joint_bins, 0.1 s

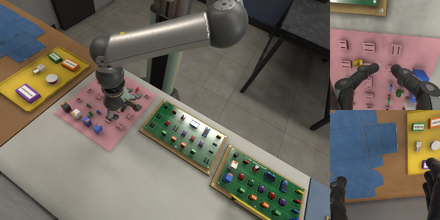R joints -34 137 23 90 -69 37 31, 536 -449 333, 0 0 -100, 0 100 0, 126, tips 0 -75 145, 23 74 147, 0 74 147, -23 74 147. L joints 92 33 -111 92 -71 5 -28, 525 190 79, -8 -1 -100, 100 5 -8, 19, tips 0 19 144, 23 -101 130, 0 -18 147, -23 -103 129. Torso joints 780. Base. Camera 795 484 728, -51 -21 -84, -56 82 13

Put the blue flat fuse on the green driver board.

127 127 128 129 129 127 129 255 128 128 128 128 128 128 128 128 128 128 128 128 127 116 126 120 131 131 132 38 128 128 128 128 128 128 128 128 128 128 128 128 130 128 128 128
